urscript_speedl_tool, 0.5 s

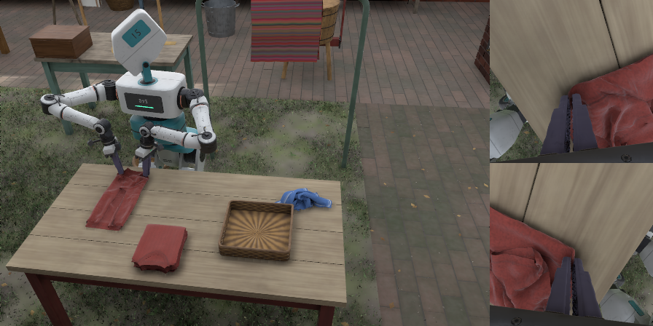R -671 1296 1674, 16 98 -9, -11 10 99, 4. L -535 1295 1649, -18 98 -4, -39 -11 -91, 5. Base. Camera 2106, -2 60 80, 100 3 0

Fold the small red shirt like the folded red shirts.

speedl(in_tool([0.003, -0.070, -0.090, 0.06, 0.03, 0.09]), a=5) # right
rq_move(244) # right
speedl(in_tool([0.002, 0.070, -0.089, -0.05, 0.03, -0.10]), a=5) # left
rq_move(255) # left
set_base([0.000, 0.000, 0.000])
